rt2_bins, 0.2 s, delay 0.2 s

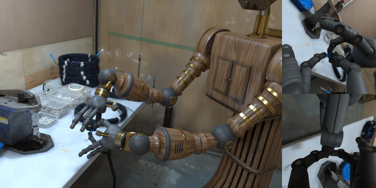R 758 -96 874, 46 40 -80, 62 50 61, 2, tips 0 -13 128, 23 78 145, 0 7 131, -23 78 145. L 743 -86 877, 46 -87 -17, -46 -40 79, 12, tips 0 16 145, 23 -99 132, 0 -13 147, -23 -99 132. Camera 964 753 1381, -42 -83 -36, -90 42 7

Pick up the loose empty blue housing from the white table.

0 128 128 128 128 128 128 255 128 128 128 128 128 128 128 128 128 128 128 128 128 128 128 128 128 128 242 128 126 128 128 128 128 128 127 127 128 128 128
